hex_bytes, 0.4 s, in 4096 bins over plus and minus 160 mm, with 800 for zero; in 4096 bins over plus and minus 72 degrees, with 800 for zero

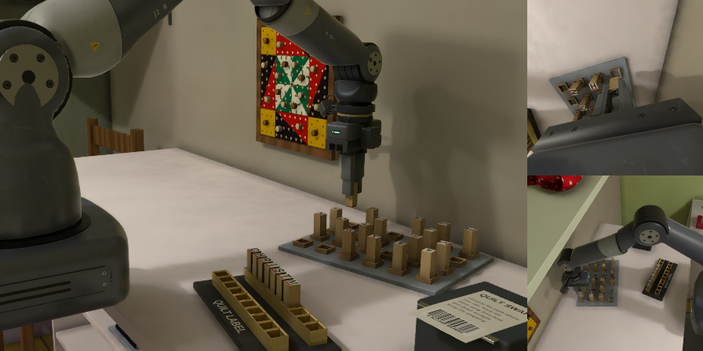R 163 265 1117, 0 100 0, 66 0 75, 15. Base. Camera 351, 0 21 98, 100 -1 0

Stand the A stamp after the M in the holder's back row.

71660B6F67FD7FD62BFFF800800800
